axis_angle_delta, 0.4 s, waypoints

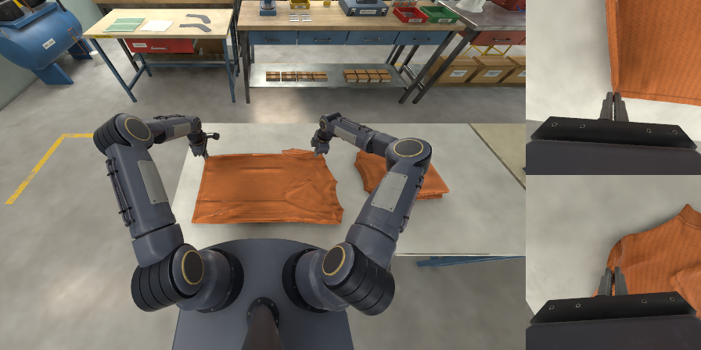R 620 -271 857, 7 0 -100, -100 0 -7, 5. L 611 293 851, 7 0 -100, -100 0 -7, 3. Base. Head 0 58. Camera 43 0 1578, 53 0 -85, 0 -100 0

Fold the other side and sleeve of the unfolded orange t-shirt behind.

right position: -3.3 0.0 2.4; rotation: -0.02 -1.00 0.00 5.3; gripper: 0.7
left position: -2.9 0.0 2.1; rotation: -0.08 -1.00 0.00 5.2; gripper: 0.0
base: 0.0 0.0 0.0
head: -0.1 0.0
